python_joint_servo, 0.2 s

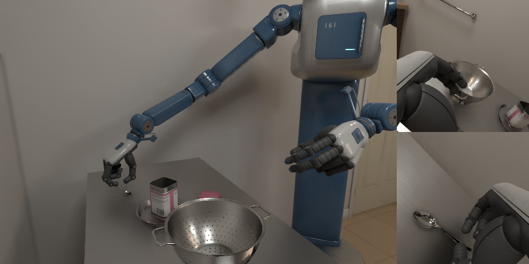R joints 16 48 -14 51 44 -34 15, 680 -812 868, 0 0 -100, 87 -50 0, 9, tips 24 44 155, 25 87 156, 9 61 105, -14 57 94, -30 55 85. L joints 29 23 -54 95 32 -28 74, 721 -132 1086, 0 -85 -53, -100 0 -1, 98, tips 21 -7 177, 34 -126 178, 9 -126 178, -14 -57 94, -30 -55 85. Torso joints 678. Camera 1475 -117 1324, -90 -38 -22, -39 92 -1
right.servo_j([0.282, 0.838, -0.245, 0.895, 0.769, -0.601, 0.261])
right.gripper.move(0.009)
right.move_thumb(0.024, 0.044, 0.155)
right.move_index(0.025, 0.087, 0.156)
right.move_middle(0.009, 0.061, 0.105)
right.move_ring(-0.014, 0.057, 0.094)
right.move_little(-0.030, 0.055, 0.085)
left.servo_j([0.507, 0.407, -0.947, 1.650, 0.558, -0.497, 1.292])
left.gripper.move(0.098)
left.move_thumb(0.021, -0.007, 0.177)
left.move_index(0.034, -0.126, 0.178)
left.move_middle(0.009, -0.126, 0.178)
left.move_ring(-0.014, -0.057, 0.094)
left.move_little(-0.030, -0.055, 0.085)
torso.move(0.678)

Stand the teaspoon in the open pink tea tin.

right.servo_j([0.295, 0.834, -0.251, 0.864, 0.798, -0.583, 0.216])
right.gripper.move(0.008)
right.move_thumb(0.024, 0.045, 0.154)
right.move_index(0.025, 0.088, 0.156)
right.move_little(-0.030, 0.056, 0.084)
left.move_little(-0.030, -0.056, 0.084)
